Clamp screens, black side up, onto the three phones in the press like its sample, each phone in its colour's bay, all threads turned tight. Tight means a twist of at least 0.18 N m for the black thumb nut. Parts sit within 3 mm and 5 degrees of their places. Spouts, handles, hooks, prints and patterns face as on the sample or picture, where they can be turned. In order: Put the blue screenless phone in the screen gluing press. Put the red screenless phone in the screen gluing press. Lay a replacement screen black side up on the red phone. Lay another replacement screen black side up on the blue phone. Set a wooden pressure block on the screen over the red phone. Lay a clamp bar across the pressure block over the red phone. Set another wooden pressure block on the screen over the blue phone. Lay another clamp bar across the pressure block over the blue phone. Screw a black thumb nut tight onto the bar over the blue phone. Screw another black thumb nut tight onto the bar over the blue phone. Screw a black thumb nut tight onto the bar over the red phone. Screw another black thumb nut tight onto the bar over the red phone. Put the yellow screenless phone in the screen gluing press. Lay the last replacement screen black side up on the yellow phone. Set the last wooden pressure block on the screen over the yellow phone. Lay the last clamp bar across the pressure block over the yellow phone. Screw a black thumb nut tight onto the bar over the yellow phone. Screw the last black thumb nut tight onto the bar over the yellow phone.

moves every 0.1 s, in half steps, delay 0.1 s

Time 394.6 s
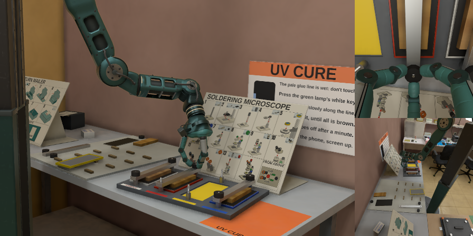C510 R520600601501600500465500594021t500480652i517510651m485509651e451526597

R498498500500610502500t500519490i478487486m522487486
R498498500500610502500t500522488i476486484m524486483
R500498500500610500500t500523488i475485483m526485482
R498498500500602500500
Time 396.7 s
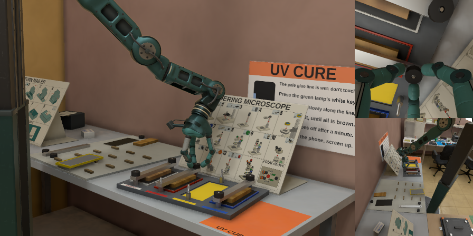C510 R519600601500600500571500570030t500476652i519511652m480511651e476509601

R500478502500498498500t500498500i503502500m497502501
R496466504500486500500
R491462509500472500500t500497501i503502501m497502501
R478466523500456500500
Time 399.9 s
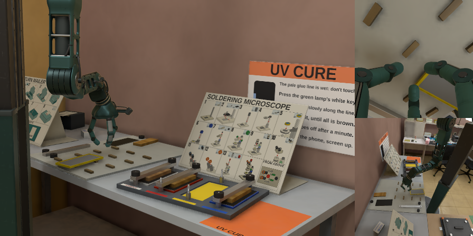C510 R434598658500600500451500413038t500473652i523514653m476514652e418532577

B500500501
B500500510
B500500528
R498500500500498500500 B500500547
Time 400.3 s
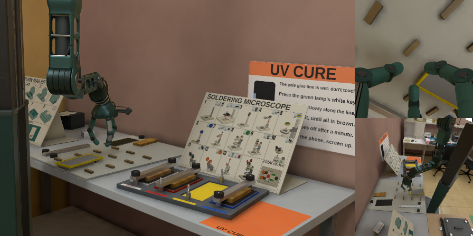C510 R433598658499600500452500412038t500473652i523514653m476514652e418532577

B500500560
B500500564
B500500560
R500500500 B500500548
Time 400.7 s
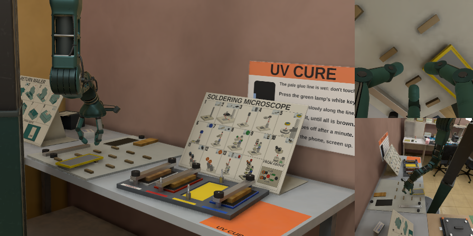C510 R420598663499600500469500405038t500473652i523514653m476514652e419532580

B500500531
B498500513
R502500500 B488500505
B472500507
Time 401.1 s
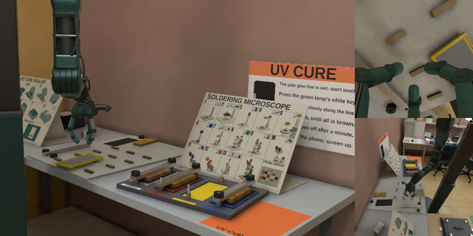C510 R414598664500600500476500403038t500473652i523514653m476514652e419532582

B457500513
B450499517
B451499517
B461499513
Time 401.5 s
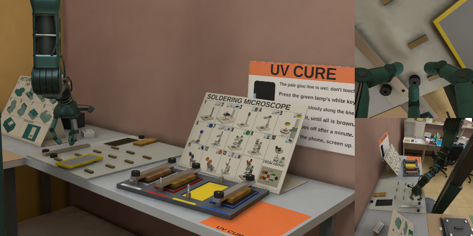C510 R391598656500600500481500402038t500473652i523514653m476514652e401532575

B477500506
hold
hold
hold
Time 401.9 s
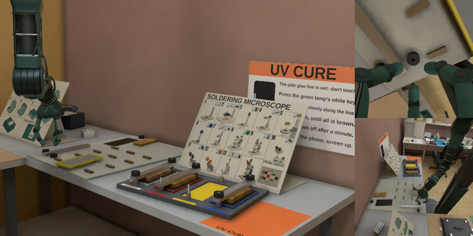C510 R386598654500600500482500402038t500473652i523514653m476514652e396532573

R500500500
hold
hold
hold
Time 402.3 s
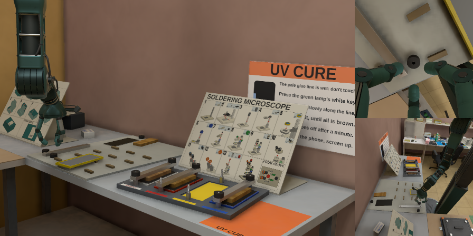C510 R386598654500600500482500402038t500473652i523514653m476514652e396532573

hold
hold
hold
E502500
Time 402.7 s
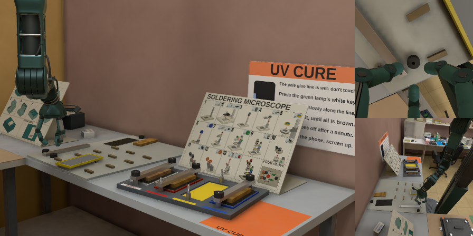C510 R386598654499600500482500402038t500473652i523514653m476514652e396532573

E517500
E545500
E581500
E612500
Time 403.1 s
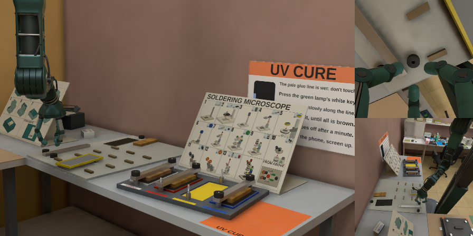C510 R386598654500600500482500402038t500473652i523514653m476514652e396532573

E633500
E638500
E629500
E604500
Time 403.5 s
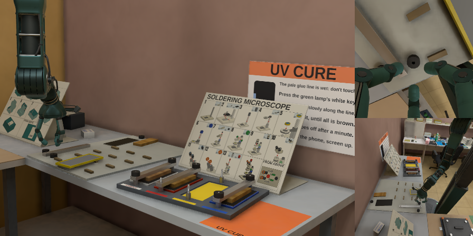C510 R386598654500600500482500402038t500473652i523514653m476514652e396532573

E568500
hold
hold
hold
